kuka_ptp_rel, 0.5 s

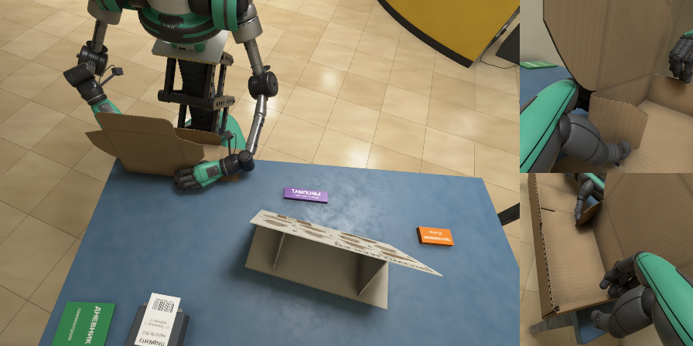R joints 32 25 -24 115 48 -85 -15, 475 -73 869, 3 2 -100, 57 82 3, 31, tips 16 23 124, 21 70 125, 4 68 124, -12 71 121, -28 73 109. L joints 26 27 -12 72 109 -64 -41, 535 141 803, -12 -83 -54, -82 39 -42, 54, tips 24 -14 125, 22 -78 125, 4 -88 125, -13 -98 122, -28 -104 102. Torso joints 227. Base. Camera 994 458 1631, -52 -6 -85, -18 98 4

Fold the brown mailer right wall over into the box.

R: PTP_REL {A1 2.86, A2 -0.99, A3 -0.51, A4 1.02, A5 0.24, A6 -2.81, A7 2.03}
R: GRIP(44.9)
R: SET_thumb({thumb_x -0.9, thumb_y -3.9, thumb_z 0.0})
R: SET_index({index_x 0.3, index_y 4.3, index_z 0.1})
R: SET_middle({middle_x 0.1, middle_y 10.0, middle_z 0.4})
R: SET_ring({ring_x 0.0, ring_y 4.2, ring_z 0.0})
R: SET_little({little_x -0.1, little_y 3.7, little_z 0.0})
L: PTP_REL {A1 -0.35, A2 0.14, A3 0.18, A4 0.44, A5 0.11, A6 0.01, A7 0.01}
L: GRIP(56.5)
L: SET_thumb({thumb_x 10.6, thumb_y -1.5, thumb_z -0.3})
L: SET_index({index_x -0.1, index_y -10.0, index_z 0.9})
L: SET_middle({middle_x 0.0, middle_y -1.3, middle_z 0.0})
L: SET_ring({ring_x 0.0, ring_y -1.3, ring_z 0.0})
